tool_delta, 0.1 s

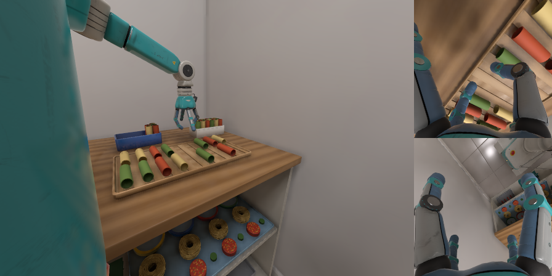R 400 -128 6, 0 100 0, -64 0 77, 126, tips 0 -73 123, 72 0 123, 0 72 123, -72 0 123. L -87 128 586, 1 100 5, 92 -3 40, 33, tips 0 24 123, 96 0 109, 0 -23 123, -94 0 110. Base. Head 50 17. Camera 218, 0 30 95, 100 0 0

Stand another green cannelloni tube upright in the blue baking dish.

R500500500t500500500i500500500m500500500 L482531510503494486501t500500500i500500500m500501500r498500498 B500500500 E499500
